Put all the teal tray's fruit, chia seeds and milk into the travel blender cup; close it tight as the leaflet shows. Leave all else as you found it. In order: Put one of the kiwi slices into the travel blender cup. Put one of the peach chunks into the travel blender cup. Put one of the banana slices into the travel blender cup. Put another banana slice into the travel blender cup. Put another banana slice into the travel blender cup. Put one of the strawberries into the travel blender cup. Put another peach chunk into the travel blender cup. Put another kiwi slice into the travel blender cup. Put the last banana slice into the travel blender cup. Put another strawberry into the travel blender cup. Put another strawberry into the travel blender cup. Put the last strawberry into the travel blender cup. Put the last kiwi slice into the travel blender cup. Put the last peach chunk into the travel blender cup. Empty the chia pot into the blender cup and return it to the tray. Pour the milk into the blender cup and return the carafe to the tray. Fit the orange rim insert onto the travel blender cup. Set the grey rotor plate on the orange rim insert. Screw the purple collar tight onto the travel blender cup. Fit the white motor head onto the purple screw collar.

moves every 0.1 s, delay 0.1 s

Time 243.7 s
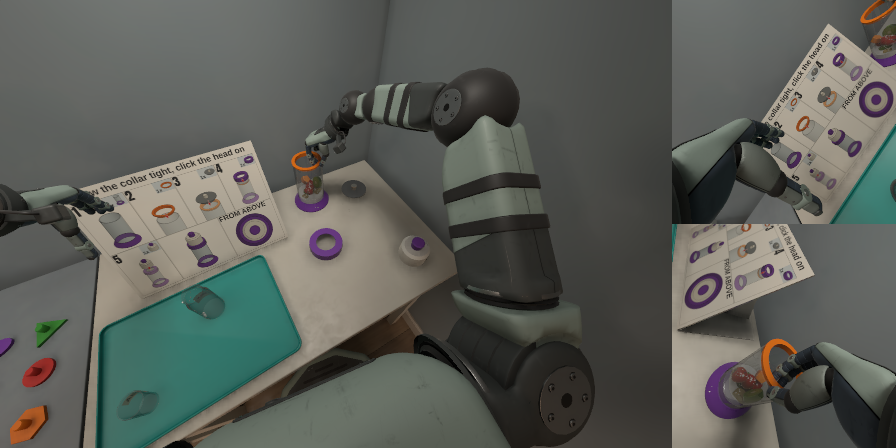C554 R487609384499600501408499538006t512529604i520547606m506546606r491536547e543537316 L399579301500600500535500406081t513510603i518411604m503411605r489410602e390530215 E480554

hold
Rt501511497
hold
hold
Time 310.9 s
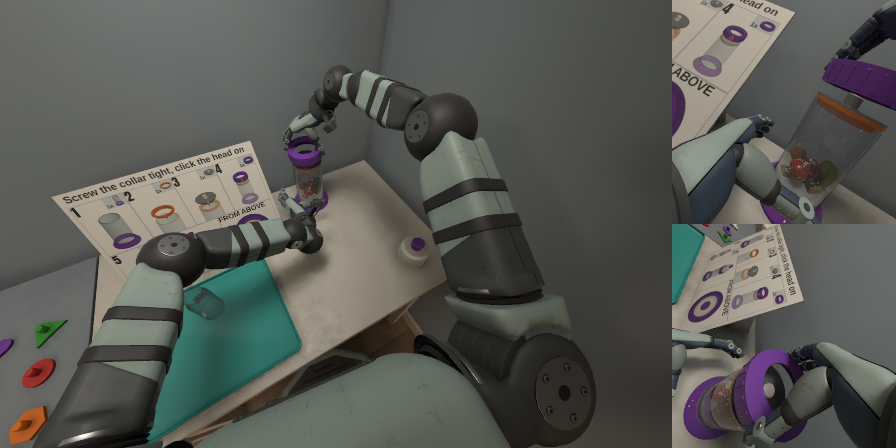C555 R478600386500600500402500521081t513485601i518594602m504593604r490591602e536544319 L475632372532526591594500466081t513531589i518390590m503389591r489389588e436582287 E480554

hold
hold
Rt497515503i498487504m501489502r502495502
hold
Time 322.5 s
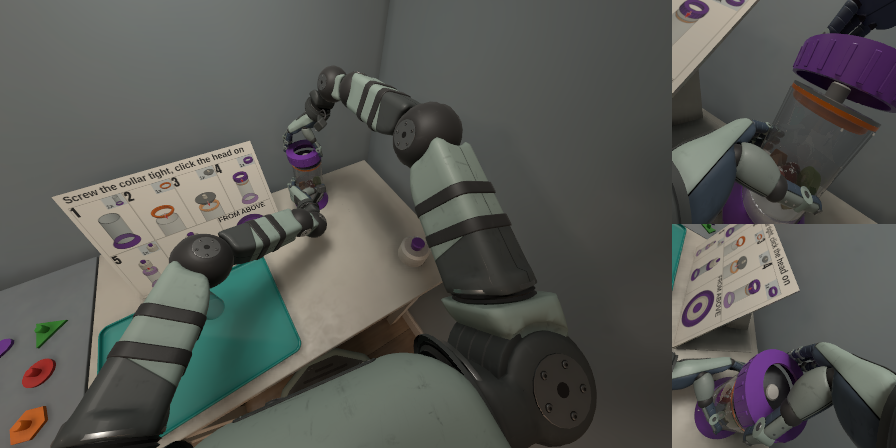C555 R476602386504600491406507533081t513485601i517594602m504593605r490591602e533548319 L476632385532526591594500467081t513510603i518412604m503413605r490414602e446584288 E480554

R499503498499502499500t496514503i499489504
R500504498
R500504497
R501503497
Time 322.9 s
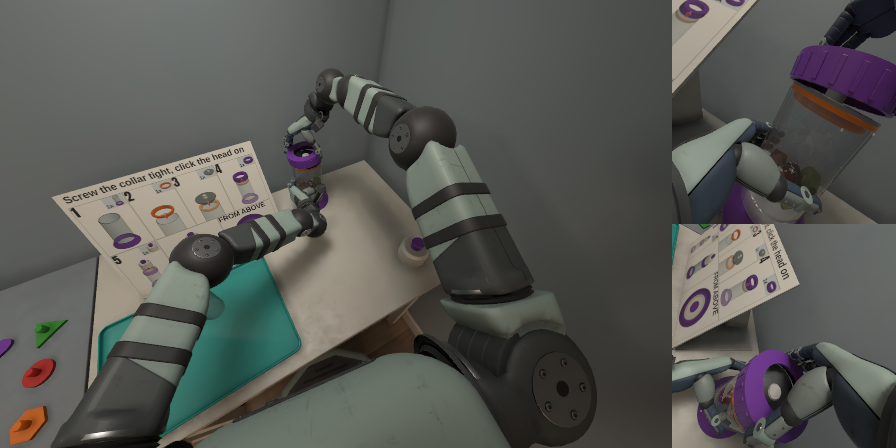C555 R476604387505599490407508536081t512485601i518594602m504592605r490590602e531549319 L476632385532526591594500467081t513510603i518412604m503413605r490414602e446584288 E480554

R503501496
R504500496501500501500
R503500497501500503500
R502501497502500505500
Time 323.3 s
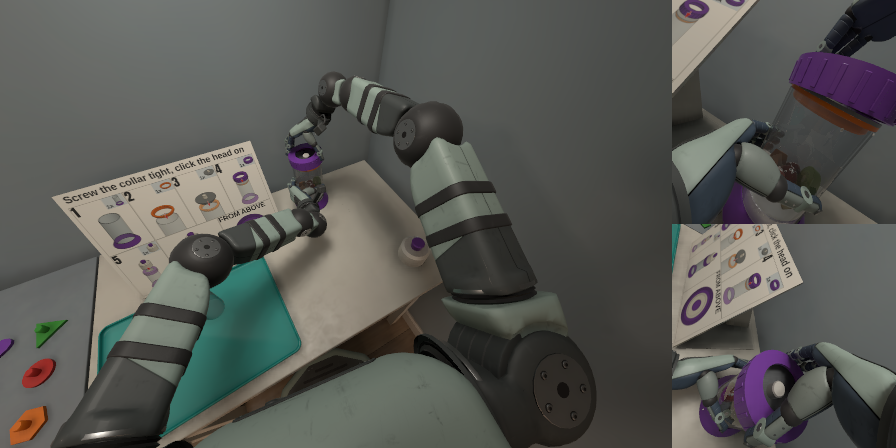C555 R477605386504599490407507536081t512485601i518594602m504592605r490590602e533547319 L476632385532526591594500467081t513510603i518412604m503413605r490414602e446584288 E480554

R502501497502500505500
R500501498502500504500
R497500499t498515503
R495500499500500499500 Lt501481504i499510503m500509501
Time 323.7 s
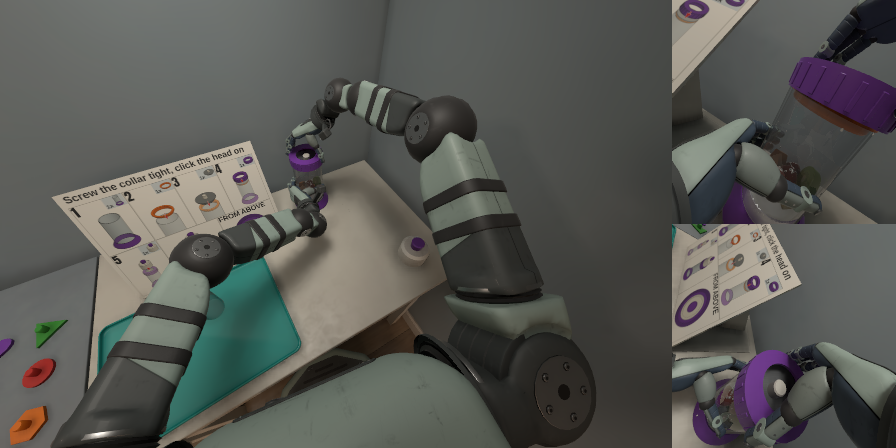C555 R477606386497600493407499536081t512485601i518594602m504592605r490590602e536546319 L476632385532526591594500467081t513510603i518412604m503413605r490414602e446584288 E480554

R496501499499500497500
R498501498499500497500
R502500497t499515503
R504500497
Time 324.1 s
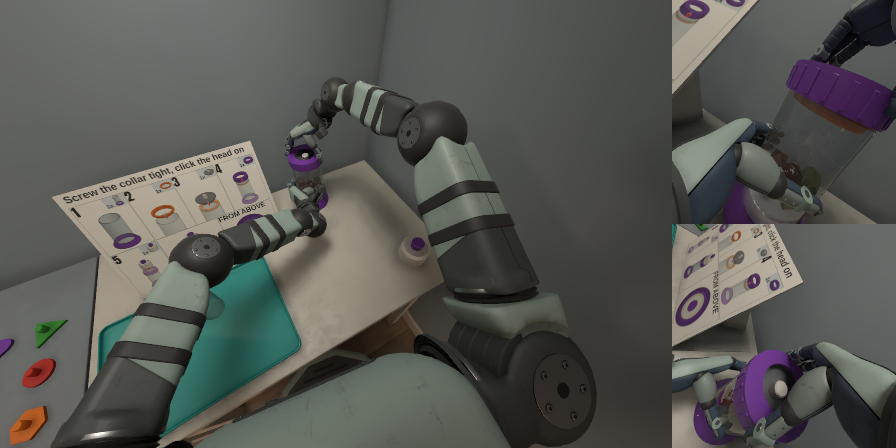C555 R477606386500600492407503536081t512485601i518594602m504592605r490590602e534547320 L476632385532525591594500467081t513511603i517412604m503414606r490414602e446584288 E480554

R504501497501500502500
R502502497501500504500
R500503498501500504500
R499503498501500503500
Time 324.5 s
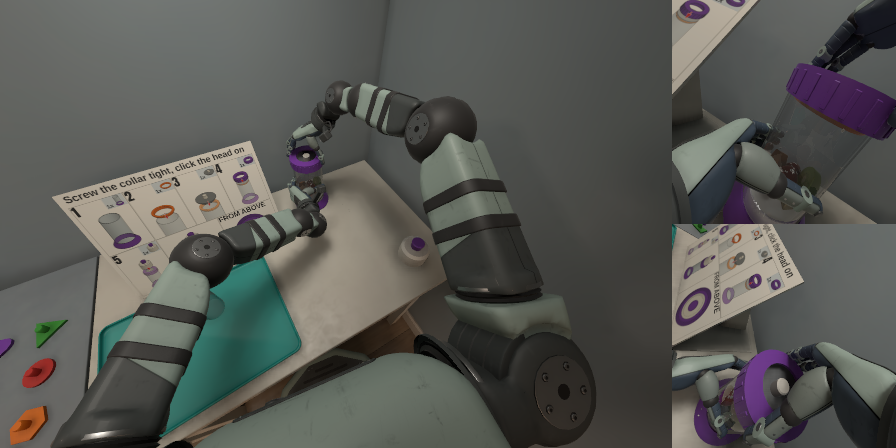C555 R478607386496600493407499536081t513485601i518594602m504592605r490590602e537546319 L476632385532525591594500467081t513511603i517412604m503414606r490414602e446584288 E480554

R499504498
R499503499
hold
hold
